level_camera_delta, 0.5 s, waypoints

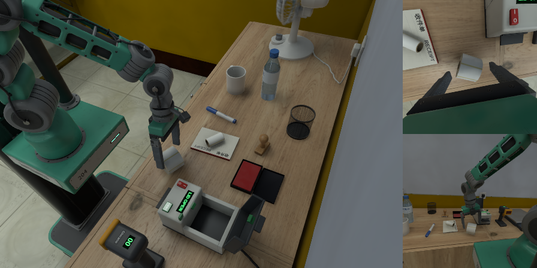R -158 727 540, -4 98 -19, -34 -19 -92, 107. Camera 804, -5 76 64, 100 7 0

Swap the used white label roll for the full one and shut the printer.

R498514500496540471474
